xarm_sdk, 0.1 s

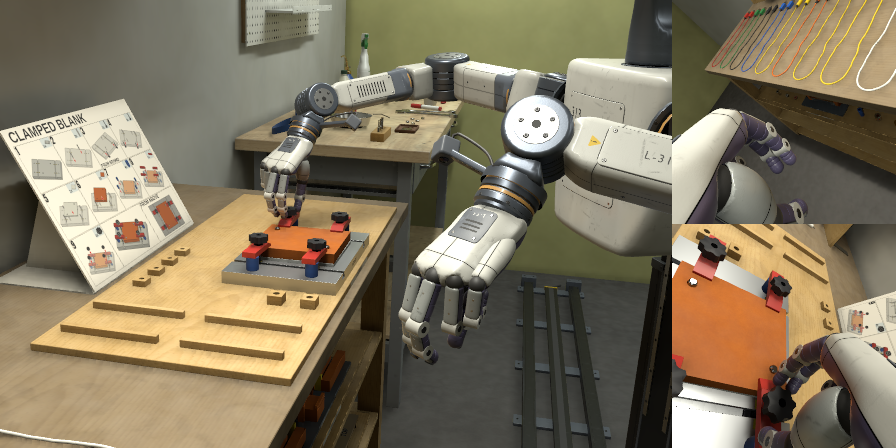R 545 -368 87, 2 2 -100, 69 72 3, 39, tips 15 20 124, 24 74 126, 6 74 125, -10 41 66, -22 39 59. L 505 413 166, 4 0 -100, -85 -53 -4, 32, tips 15 -23 124, 23 -70 126, 6 -70 125, -10 -40 66, -22 -39 59. Base. Camera 752 1081 494, -20 -94 -29, -98 20 3
right.set_servo_cartesian([544.7, -368.4, 87.0, 178.2, 0.1, 136.0])
right.set_gripper_position(349)
right.move_thumb(15.3, 19.6, 124.5)
right.move_index(23.6, 73.7, 125.6)
right.move_middle(6.0, 74.2, 125.3)
right.move_ring(-10.0, 40.5, 65.9)
right.move_little(-21.6, 39.4, 59.2)
left.set_servo_cartesian([504.7, 412.8, 166.0, -177.9, -1.0, -58.1])
left.set_gripper_position(284)
left.move_thumb(14.8, -23.3, 124.5)
left.move_index(23.5, -70.4, 125.8)
left.move_middle(6.2, -70.3, 125.4)
left.move_ring(-10.0, -40.2, 65.7)
left.move_little(-21.6, -39.4, 59.5)
base.move(0.0, 0.0, 0.0)

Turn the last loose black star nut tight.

right.set_servo_cartesian([545.5, -368.3, 87.0, 178.2, 0.1, 161.5])
right.move_thumb(15.5, 19.8, 124.5)
right.move_index(24.1, 73.4, 125.7)
right.move_middle(6.0, 74.1, 125.3)
right.move_ring(-10.1, 40.4, 65.4)
right.move_little(-21.4, 39.5, 59.3)
left.set_servo_cartesian([504.9, 412.8, 166.3, -177.9, -1.1, -58.1])
left.set_gripper_position(281)
left.move_thumb(15.0, -23.3, 124.5)
left.move_middle(6.2, -70.3, 125.5)
left.move_ring(-10.0, -40.2, 65.8)
left.move_little(-21.5, -39.6, 58.8)
